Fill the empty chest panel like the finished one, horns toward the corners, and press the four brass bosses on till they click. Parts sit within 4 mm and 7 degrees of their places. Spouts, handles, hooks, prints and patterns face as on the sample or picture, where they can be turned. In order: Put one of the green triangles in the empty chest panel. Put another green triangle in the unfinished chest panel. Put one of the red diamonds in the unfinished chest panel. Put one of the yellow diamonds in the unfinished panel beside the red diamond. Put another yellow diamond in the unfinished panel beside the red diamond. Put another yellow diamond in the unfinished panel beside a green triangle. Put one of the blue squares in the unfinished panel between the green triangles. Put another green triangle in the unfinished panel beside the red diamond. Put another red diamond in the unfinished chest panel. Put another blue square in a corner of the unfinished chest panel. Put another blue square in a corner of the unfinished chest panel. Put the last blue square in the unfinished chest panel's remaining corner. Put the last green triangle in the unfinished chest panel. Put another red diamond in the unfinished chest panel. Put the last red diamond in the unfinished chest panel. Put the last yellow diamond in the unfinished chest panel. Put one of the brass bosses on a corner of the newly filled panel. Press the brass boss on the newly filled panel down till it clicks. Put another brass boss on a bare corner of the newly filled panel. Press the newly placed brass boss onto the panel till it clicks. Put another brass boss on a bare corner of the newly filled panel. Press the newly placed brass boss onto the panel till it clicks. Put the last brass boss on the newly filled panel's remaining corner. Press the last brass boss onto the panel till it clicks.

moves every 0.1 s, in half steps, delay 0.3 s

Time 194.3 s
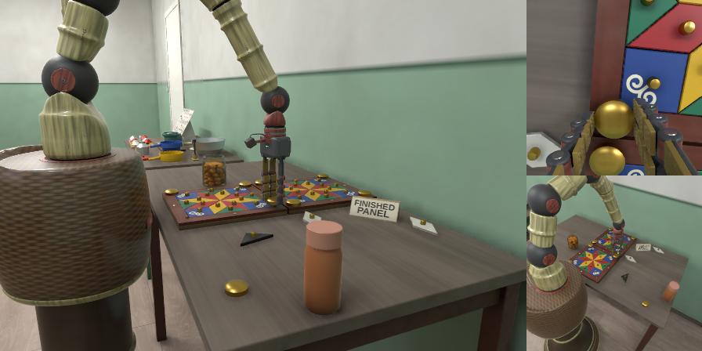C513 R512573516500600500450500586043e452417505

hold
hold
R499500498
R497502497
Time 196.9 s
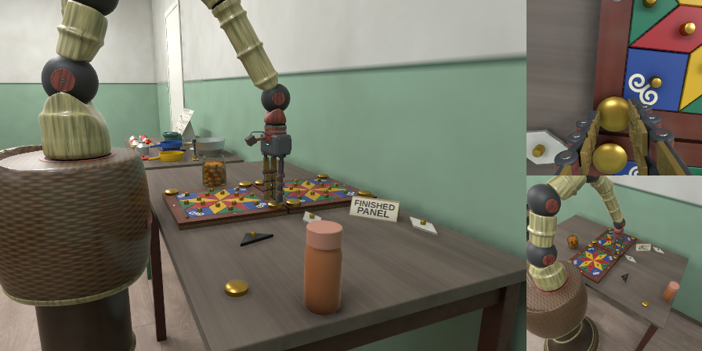C513 R512571515500600500450500586019e451417504

hold
R499502498
R499510498
R496516498
R496518498
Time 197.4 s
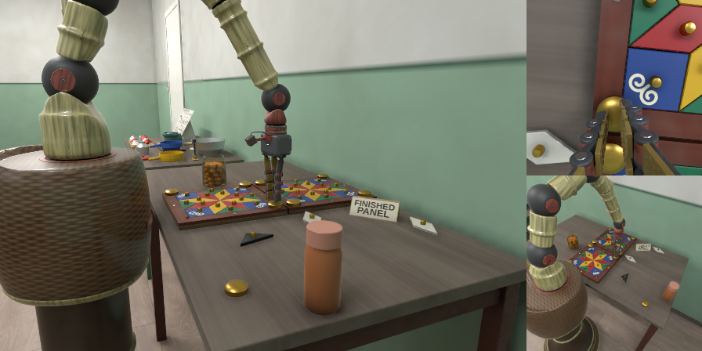C513 R512571515500600500450500586013e451417504

R495526497
R493536498
R493542498
R493546498
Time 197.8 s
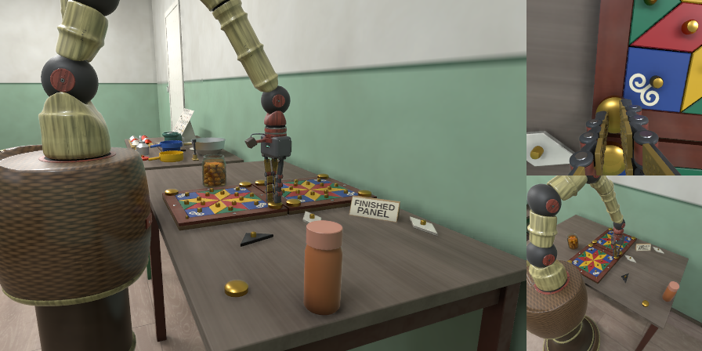C513 R512573515501600500450500586013e452418504

R493548498
hold
hold
R493542498
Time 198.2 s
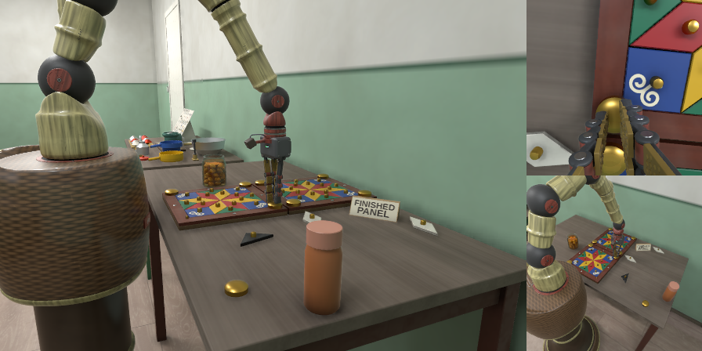C513 R512573515501600501450500587014e453419505

R495536497
R495528497
R496518498
R496510498
R497502497500500500540
